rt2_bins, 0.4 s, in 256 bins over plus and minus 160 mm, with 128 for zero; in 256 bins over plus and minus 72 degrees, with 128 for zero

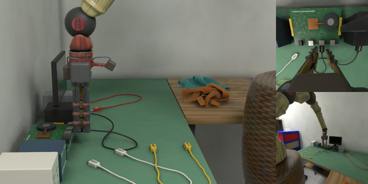R 487 444 64, 1 1 -100, 72 -69 0, 30. Base. Camera -336 1111 432, 65 -71 -26, -74 -68 0

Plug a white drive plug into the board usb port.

0 119 121 143 128 128 127 198 128 128 128
